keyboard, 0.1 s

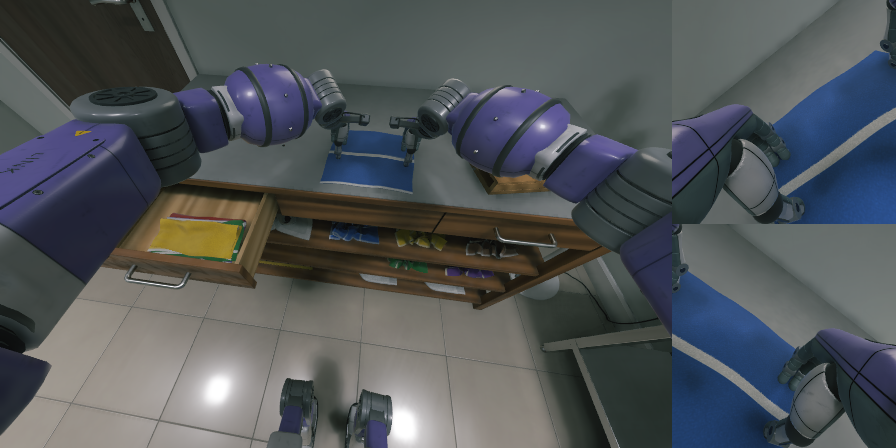R 196 408 510, 1 100 3, 14 -3 99, 45, tips 14 17 125, 21 77 126, 4 77 125, -13 78 121. L 13 409 541, 1 100 4, -19 4 -98, 45, tips 15 -17 124, 21 -77 125, 4 -77 125, -13 -78 122. Base. Head 8 56. Camera 1224, 0 83 56, 100 0 0

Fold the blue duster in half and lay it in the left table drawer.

R> x5 thumb 0 3 0 index 0 -1 0 ring 0 -3 0 L> r1 x6 thumb 0 -2 0 index 0 2 0 ring 0 4 0
